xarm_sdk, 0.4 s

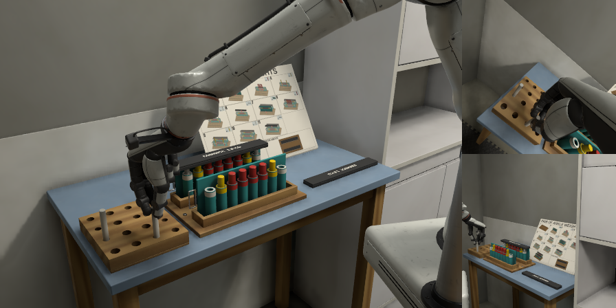R 280 611 907, 0 0 -100, 87 49 0, 2, tips 22 54 176, 34 76 178, 9 77 177, -14 57 88, -30 57 79. Base. Camera -548 593 1357, 91 -16 -38, -18 -98 -1
arm.set_servo_cartesian([279.9, 610.8, 907.0, -179.9, 0.2, 119.2])
arm.set_gripper_position(12)
arm.move_thumb(22.0, 53.5, 175.8)
arm.move_index(33.7, 75.9, 177.7)
arm.move_middle(9.0, 77.4, 177.5)
arm.move_ring(-13.7, 57.0, 88.4)
arm.move_little(-29.9, 56.7, 79.2)
base.move(0.0, 0.0, 0.0)

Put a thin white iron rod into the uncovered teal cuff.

arm.set_servo_cartesian([280.9, 609.4, 945.3, -179.9, 0.2, 119.2])
arm.set_gripper_position(0)
arm.move_thumb(22.6, 58.6, 174.3)
arm.move_index(32.9, 72.1, 176.5)
arm.move_middle(8.2, 74.0, 175.9)
arm.move_ring(-13.7, 57.9, 82.9)
arm.move_little(-29.9, 57.9, 74.9)
base.move(-0.1, -0.1, 0.0)
